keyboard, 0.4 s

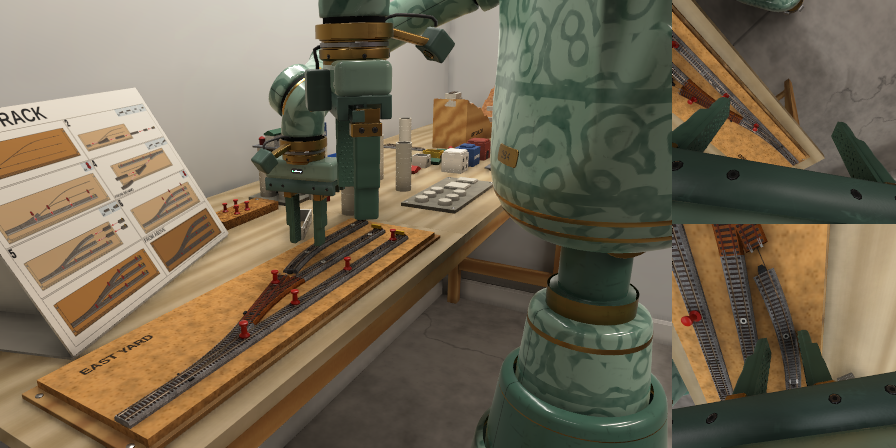R -52 284 804, 0 100 0, -92 0 40, 30. L 16 137 523, -1 100 -1, 12 0 -99, 110. Base. Camera 318, -1 31 95, 100 3 0

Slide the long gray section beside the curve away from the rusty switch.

R> d24 r11 s30 e8
